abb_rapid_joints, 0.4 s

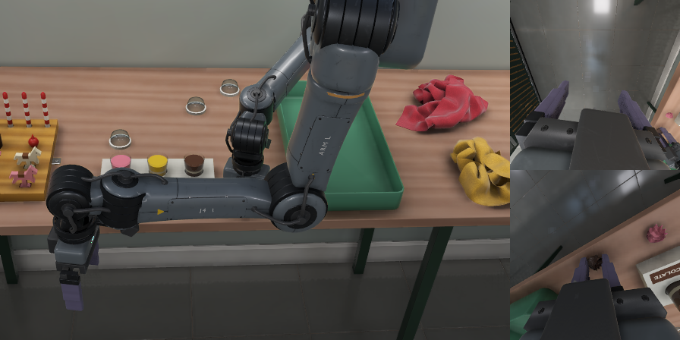R joints -5 21 -57 96 -27 -74 5, 182 -46 17, 0 0 -100, 99 -17 0, 27. L joints 3 0 14 97 -4 -100 -10, 438 336 160, 0 0 -100, 0 -100 0, 94. Torso joints 691. Base. Camera 135 1137 1132, 2 -76 -64, -99 -8 7
T_ROB_R: MoveAbsJ [-4.7,21.1,-57.3,95.9,-26.7,-74.0,5.0], vmax, fine, tool0;
T_ROB_R: g_MoveTo 26.5;
T_ROB_L: MoveAbsJ [2.8,0.0,13.9,97.3,-3.9,-100.0,-10.1], vmax, fine, tool0;
T_ROB_L: g_MoveTo 94.0;
Set_torso [691.4];
Set_base [0.0,0.0,0.0];

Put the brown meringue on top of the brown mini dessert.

T_ROB_R: MoveAbsJ [-8.8,20.2,-49.9,101.6,-31.9,-78.9,3.8], vmax, fine, tool0;
T_ROB_R: g_MoveTo 26.0;
Set_base [0.0,0.1,0.0];
